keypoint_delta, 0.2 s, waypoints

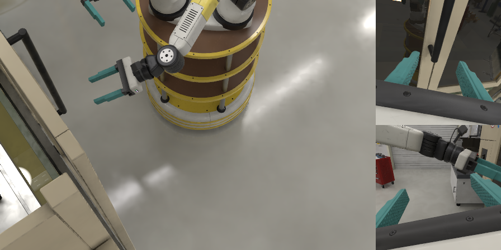R -226 1637 1015, 60 7 -80, -77 -22 -59, 110. L -285 1671 757, -91 31 -26, -27 0 96, 67. Camera 2975, 0 93 36, 100 0 0

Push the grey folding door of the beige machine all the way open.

R500500500500500500501500500 L450521490495485487503484489
